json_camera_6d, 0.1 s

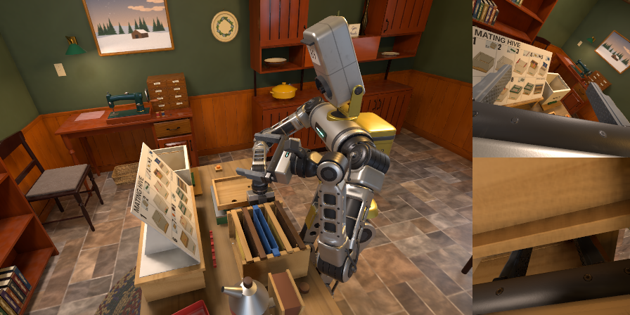R 112 253 1114, 9 93 35, 98 -15 14, 59. L 38 -10 675, -85 -16 50, 43 -77 48, 110. Base. Camera 826, -5 -86 -51
{"right": {"position": [0.112, 0.253, 1.114], "rotation": [-0.186, -0.326, 0.927, 0.978, -0.152, 0.143], "gripper": 0.059}, "left": {"position": [0.038, -0.010, 0.675], "rotation": [-0.306, -0.621, -0.722, 0.426, -0.767, 0.480], "gripper": 0.110}, "base": [0.000, 0.000, 0.000]}

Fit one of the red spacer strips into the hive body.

{"right": {"position": [0.112, 0.255, 1.115], "rotation": [-0.183, -0.324, 0.928, 0.979, -0.147, 0.142], "gripper": 0.059}, "left": {"position": [0.038, -0.010, 0.676], "rotation": [-0.306, -0.621, -0.722, 0.426, -0.767, 0.480], "gripper": 0.110}, "base": [0.000, 0.000, 0.000]}
